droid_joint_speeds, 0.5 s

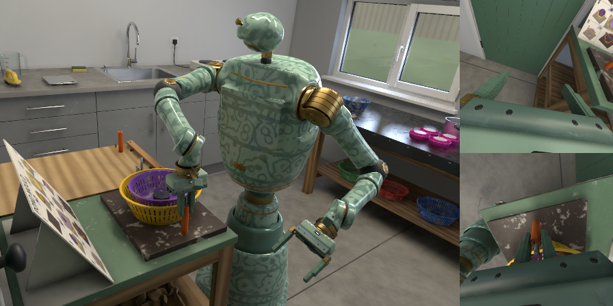R joints 97 -10 -106 61 -110 91 -37, 496 91 106, 0 0 -100, 98 -18 0, 19. L joints -36 28 23 123 -126 32 -31, 365 388 34, 86 -18 -48, -13 -98 13, 110. Torso joints 316. Base. Camera 1081 741 677, -70 -60 -40, -68 73 9

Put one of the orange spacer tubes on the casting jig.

[-0.01, 0.00, 0.00, -0.02, 0.01, -0.01, -0.02, 0.72, 0.00, 0.00, 0.00, 0.00, 0.00, 0.00, 0.00, 0.00, 0.000, 0.000, 0.000, 0.000]
